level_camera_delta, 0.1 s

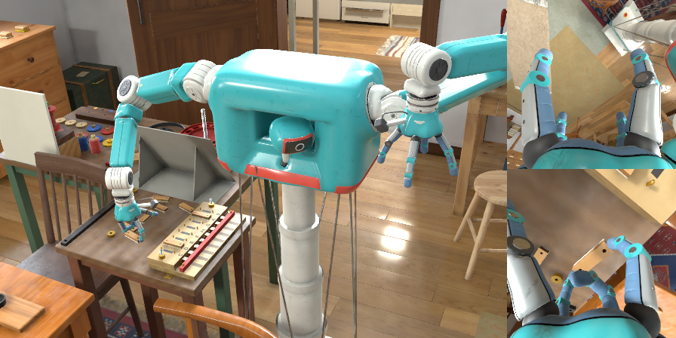R -452 1096 1510, 3 100 3, -65 4 -76, 71, tips 0 -102 103, 38 0 125, 0 -17 79, -38 0 125. L 298 603 1024, 0 100 -1, -90 0 44, 126, tips 0 73 123, 73 0 123, 0 -73 123, -73 0 123. Base. Camera 1162, -3 50 86, 100 6 0

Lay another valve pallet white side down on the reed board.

R549490473500487500500t500500499i484500497m500500500r516500497 L500500500 B500500500
